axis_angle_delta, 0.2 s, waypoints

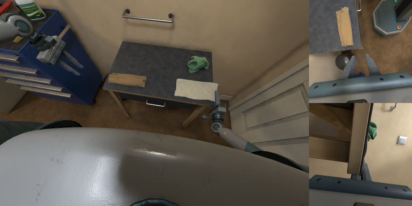R 577 -365 762, 100 -2 0, 0 0 100, 4. L 480 504 962, 8 -25 -97, -100 0 -8, 39. Base. Camera 113 10 1472, 41 6 -91, 15 -99 0

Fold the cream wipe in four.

right position: 0.0 0.0 0.0; rotation: -0.58 0.81 0.05 0.1; gripper: 0.6
left position: 0.0 0.0 0.0; gripper: 3.9
